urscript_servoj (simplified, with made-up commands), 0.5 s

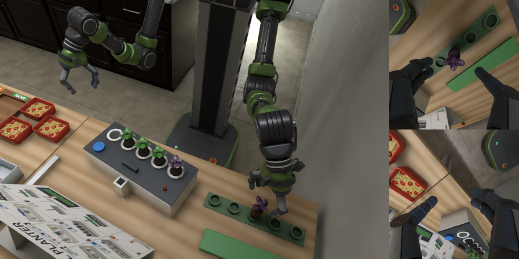R joints 13 21 121 -7 -102 -161, 561 -323 151, 8 12 -99, -84 54 0, 60, tips 0 -39 145, 12 38 146, -12 38 146. L joints 13 44 79 -20 -87 -153, 713 408 141, 0 0 -100, 70 71 0, 75, tips 0 47 146, 12 -45 147, -12 -45 147. Torso joints 578. Base. Camera 1100 322 788, -62 -22 -75, -39 92 6
right: servoj([0.2245, 0.3746, 2.1121, -0.1194, -1.7830, -2.8050])
right: rq_move(134)
right: set_thumb([0.000, -0.039, 0.145])
right: set_index([0.012, 0.038, 0.146])
right: set_middle([-0.012, 0.038, 0.146])
left: servoj([0.2313, 0.7610, 1.3764, -0.3496, -1.5212, -2.6715])
left: rq_move(103)
left: set_thumb([0.000, 0.047, 0.146])
left: set_index([0.012, -0.045, 0.147])
left: set_middle([-0.012, -0.045, 0.147])
set_torso([0.578])
set_base([0.000, 0.000, 0.0000])

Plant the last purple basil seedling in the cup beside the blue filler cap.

right: rq_move(133)
right: set_middle([-0.012, 0.039, 0.146])
left: servoj([0.2309, 0.7184, 1.3423, -0.3545, -1.4519, -2.6414])
left: rq_move(126)
left: set_thumb([0.000, 0.040, 0.146])
left: set_index([0.012, -0.039, 0.147])
left: set_middle([-0.012, -0.039, 0.147])
